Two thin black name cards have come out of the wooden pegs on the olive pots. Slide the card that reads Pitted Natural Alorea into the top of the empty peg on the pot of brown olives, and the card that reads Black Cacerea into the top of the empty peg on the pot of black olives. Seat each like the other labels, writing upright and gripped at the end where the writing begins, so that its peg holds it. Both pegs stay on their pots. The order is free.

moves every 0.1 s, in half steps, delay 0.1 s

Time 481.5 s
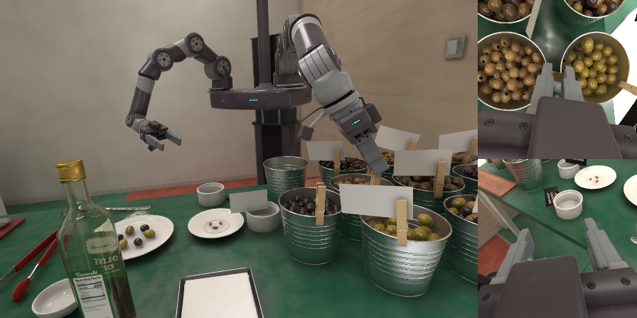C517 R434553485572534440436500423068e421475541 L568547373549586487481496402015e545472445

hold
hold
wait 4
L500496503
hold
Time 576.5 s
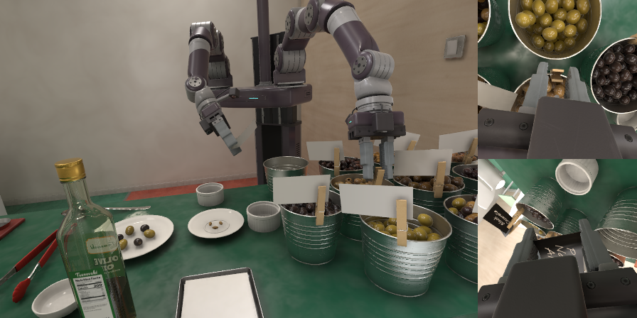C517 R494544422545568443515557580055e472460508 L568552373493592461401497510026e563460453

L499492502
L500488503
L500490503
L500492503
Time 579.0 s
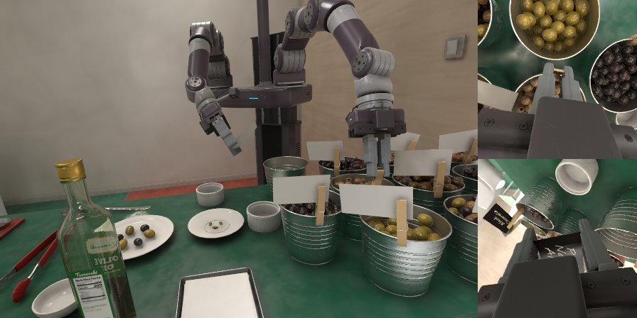C517 R494544422545568443515557580055e472460508 L568551373493592461401497510012e563460453

hold
hold
hold
L500498503500500500500
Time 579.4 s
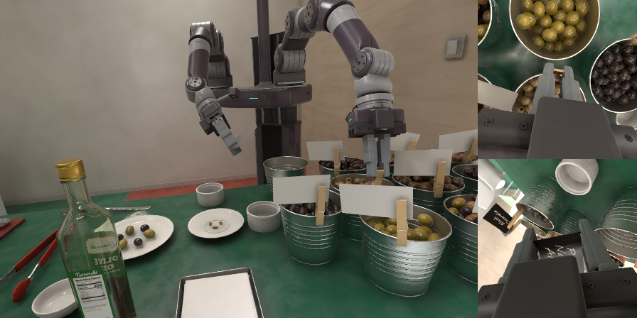C517 R494544422545568443515557580055e472460508 L568551373494592461401497510012e562460453

hold
hold
hold
L500498503500500500514
hold
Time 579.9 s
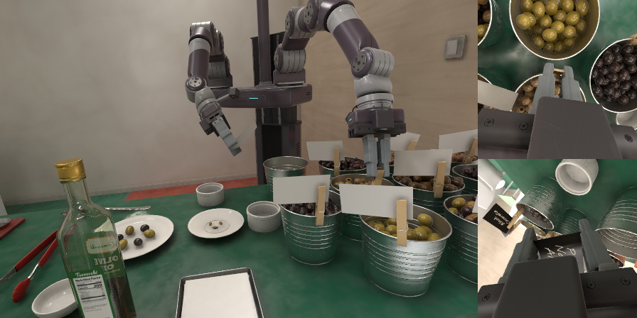C517 R494544422545568443515557580055e472460508 L568551373494592461401497510012e562459453

hold
hold
hold
hold
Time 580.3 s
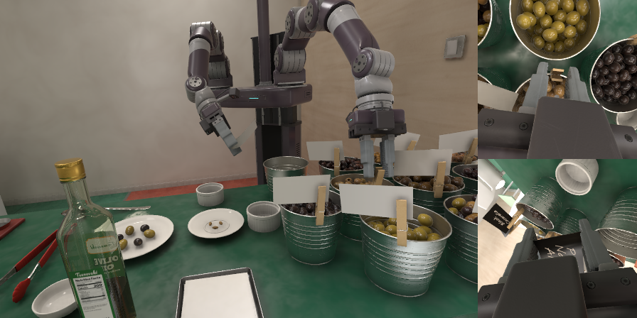C517 R494544422545568443515557580055e472460508 L568551373494592461401497510026e562459453

hold
hold
hold
hold
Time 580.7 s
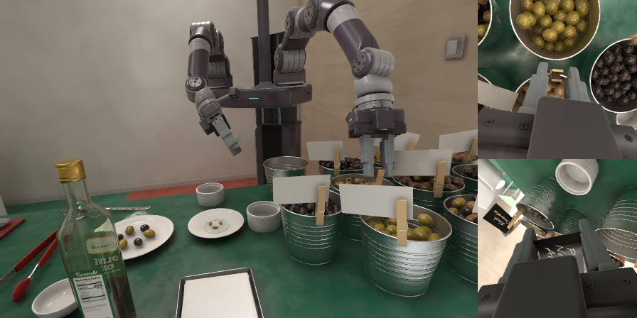C517 R494544422545568443515557580055e472460508 L568551373494592461401497510026e562459453

L499500504
L499502504499500502474
hold
hold
hold
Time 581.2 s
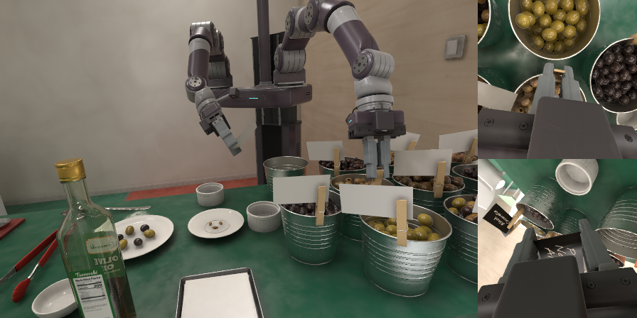C517 R494544422545568443515557580055e472460508 L568552373493592461401497510012e563460453

hold
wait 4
L499500504
L499502504
L499504504
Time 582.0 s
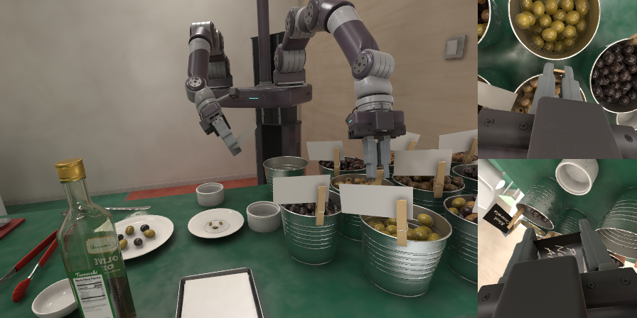C517 R494544422545568443515557580055e472460508 L568552373493592460401497510012e563460453

L500506506
L500506506503500500500
hold
hold
